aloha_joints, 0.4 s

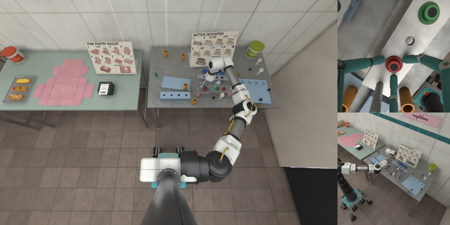R joints 71 41 -67 58 -108 92 11, 653 -324 97, -2 -2 -100, -100 -4 2, 37, tips 0 -25 200, 22 13 199, -22 12 200. Torso joints 446. Base. Head 0 69. Camera 38 -9 1095, 36 0 -93, 0 -100 0
[1.247, 0.717, -1.172, 1.005, -1.890, 1.609, 0.191, 0.21, 0.000, -0.025, 0.200, 0.022, 0.013, 0.199, -0.022, 0.012, 0.200, 0.446, 0.000, 0.000, 0.000, 0.000, 1.198]

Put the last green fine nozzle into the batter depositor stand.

[1.313, 0.749, -1.152, 1.067, -1.864, 1.685, 0.216, 0.21, 0.000, -0.025, 0.200, 0.021, 0.012, 0.200, -0.021, 0.012, 0.200, 0.446, 0.000, 0.000, 0.000, 0.000, 1.197]
